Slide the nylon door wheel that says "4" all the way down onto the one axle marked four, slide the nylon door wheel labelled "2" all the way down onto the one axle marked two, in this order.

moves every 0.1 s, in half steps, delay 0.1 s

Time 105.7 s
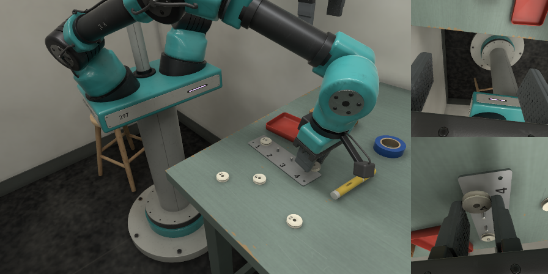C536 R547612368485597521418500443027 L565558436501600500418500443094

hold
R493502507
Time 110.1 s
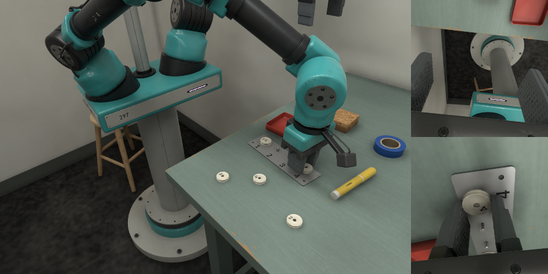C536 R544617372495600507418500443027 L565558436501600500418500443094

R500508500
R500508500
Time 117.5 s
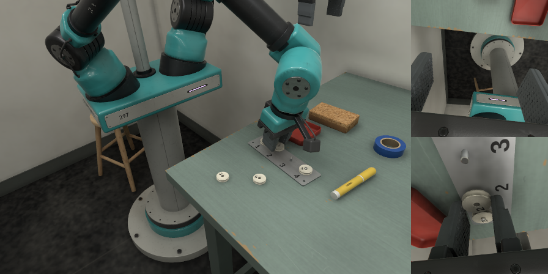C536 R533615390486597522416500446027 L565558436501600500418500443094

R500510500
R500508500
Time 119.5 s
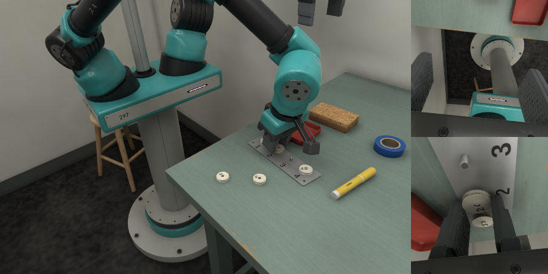C536 R533616390486597522416500446027 L565558436501600500418500443094

hold
R500500500498500499500
R500500500495500497500
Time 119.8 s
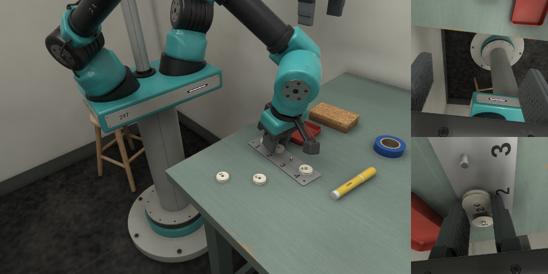C536 R532616390486597521416500446027 L565558436501600500418500443094

R500502500492500494500
R500502500493500496500
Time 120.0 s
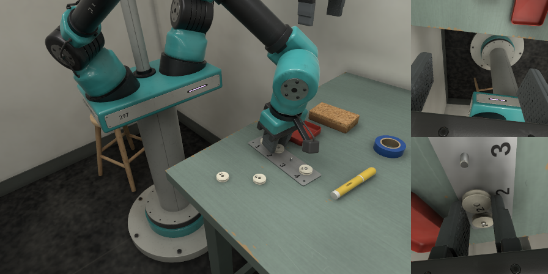C536 R533616390488598518416500446027 L565558436501600500418500443094

R500502500
R500504500
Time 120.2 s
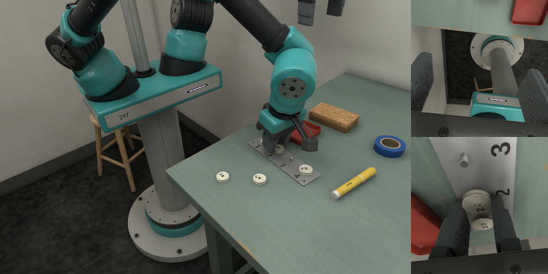C536 R532616390489598517416500446027 L565558436501600500418500443094

R500506500
R500506500
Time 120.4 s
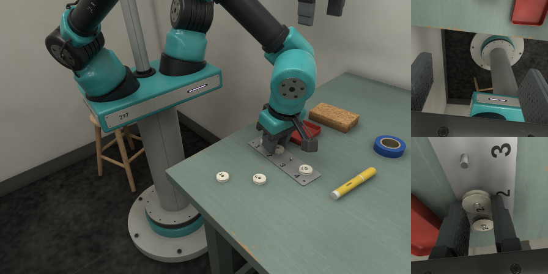C536 R532617390489598517416500446027 L565558436501600500418500443094

R500506500
hold
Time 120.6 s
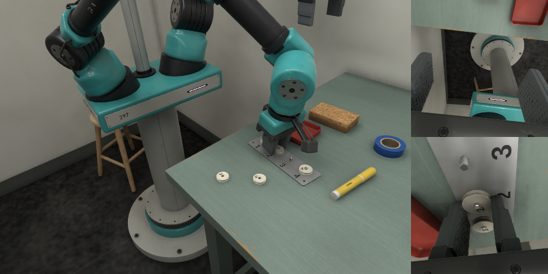C536 R532617390489598517416500446027 L565558436501600500418500443094

hold
R500502500
R500500500500500500510
R500500500500500500507
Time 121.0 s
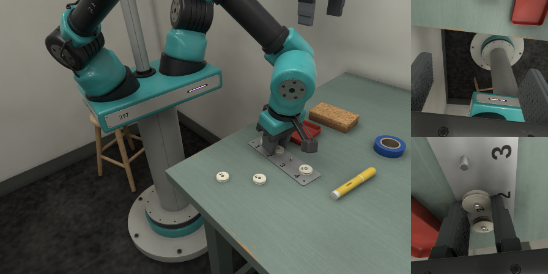C536 R532617390489598517416500446028 L565558436501600500418500443094

hold
hold
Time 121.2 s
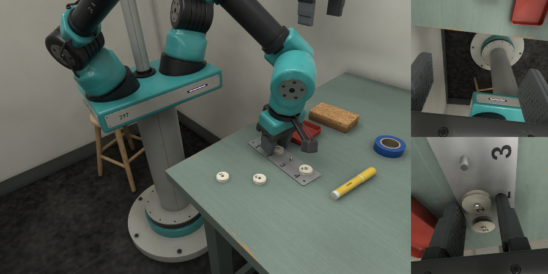C536 R532617390489598517416500446034 L565558436501600500418500443094

R500496500
R500480500
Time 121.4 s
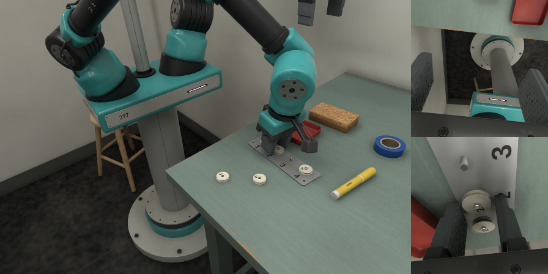C536 R532617390489598517416500446034 L565558436501600500418500443094

R499460502500500500540
R494442508500500500540
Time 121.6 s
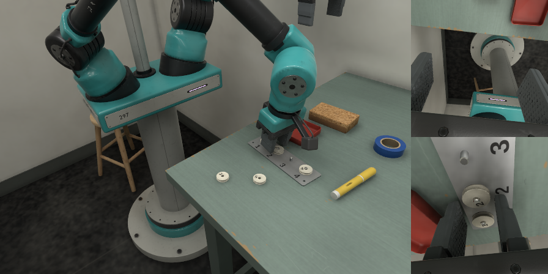C536 R532612391489598517416500446039 L565558436501600500418500443094

R488432518500500500540
R483420529500500500532
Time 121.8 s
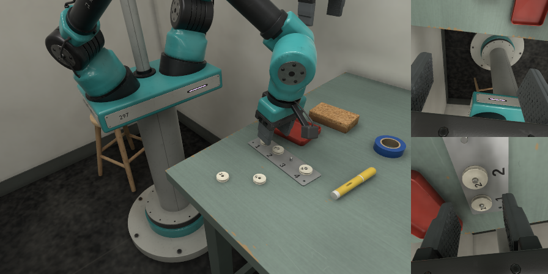C536 R531605393489598517416500446057 L565558436501600500418500443094

R479416534
R481432528
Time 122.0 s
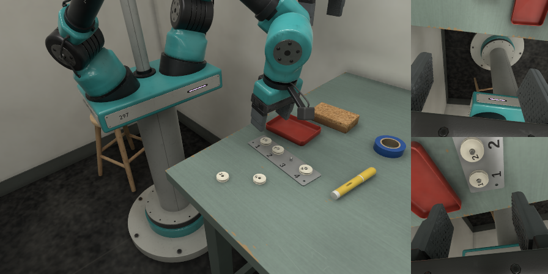C536 R529595396490598517416500446075 L565558437500600500418500443094

R488456518
R496478509
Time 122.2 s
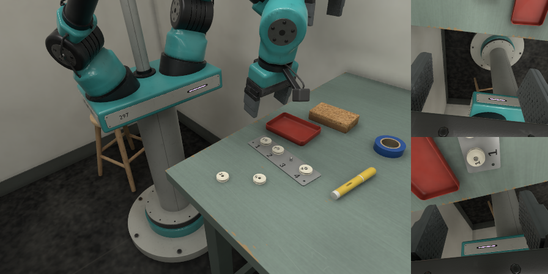C536 R527590399489598517416500446080 L565558436501600500418500443094

R499492502
hold
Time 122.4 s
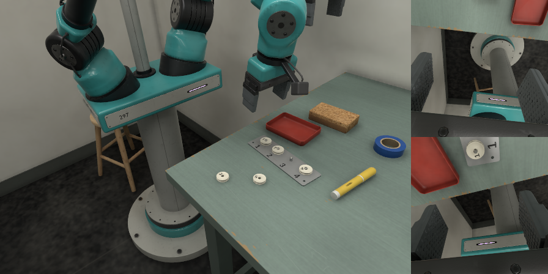C536 R527589399489598517416500446080 L565558436501600500418500443094

hold
R500502500
hold
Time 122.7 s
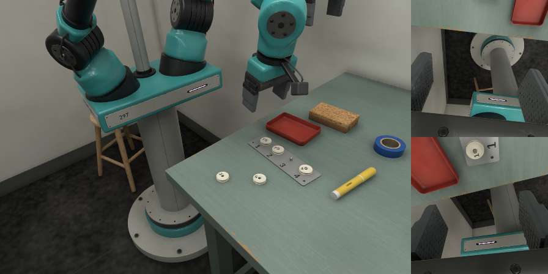C536 R527589399489598517416500446080 L565558436501600500418500443094

hold
hold
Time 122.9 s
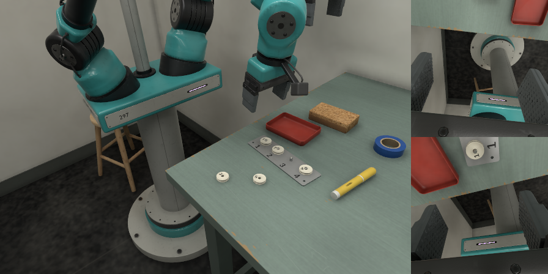C536 R527589399489598517416500446080 L565558436501600500418500443094

hold
hold
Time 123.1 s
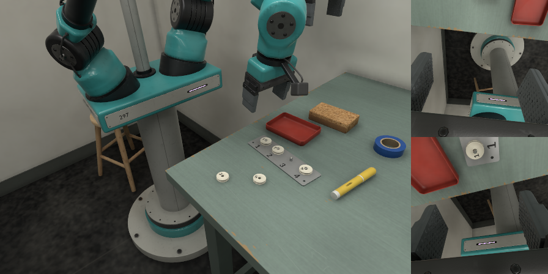C536 R527589399489598517416500446080 L565558436501600500418500443094

hold
hold
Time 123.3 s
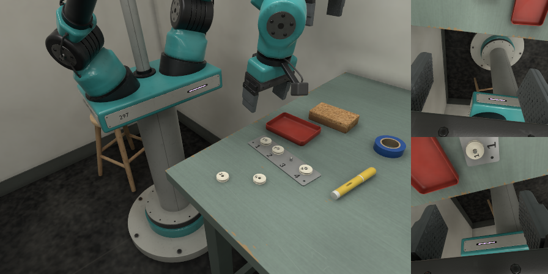C536 R527589399489598517416500446080 L565558436501600500418500443094

hold
hold
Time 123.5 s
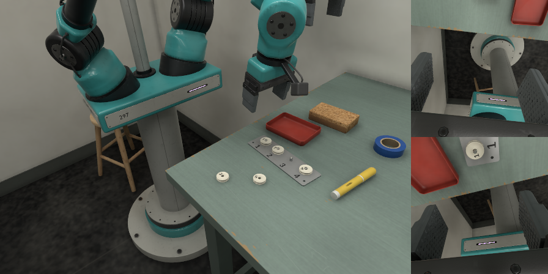C536 R527589399489598517416500446080 L565558436501600500418500443094

done
